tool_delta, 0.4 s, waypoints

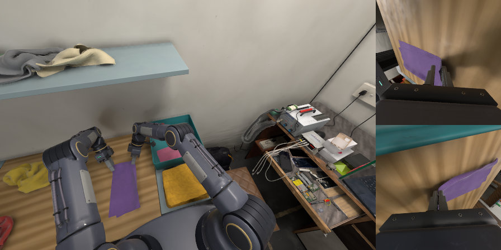R -324 750 395, -31 84 -44, 26 -37 -89, 2. L -434 755 358, 35 81 -47, -23 56 80, 15. Base. Camera 1573, 0 73 68, 100 0 0

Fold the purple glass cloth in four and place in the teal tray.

R500500500500500500498 L500499464500500500500 B500500500
